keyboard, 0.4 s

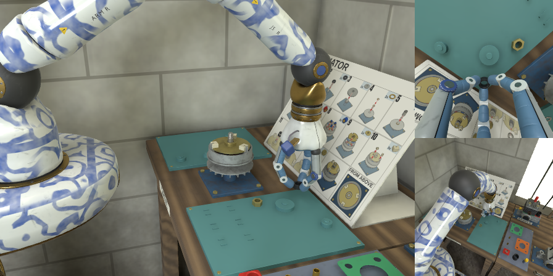R 196 414 719, 0 100 0, -46 0 89, 17, tips 0 -16 146, 15 9 146, -14 8 146. Base. Camera 1265, 0 40 92, 100 0 0

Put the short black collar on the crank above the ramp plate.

> a42 r62 w27 x15
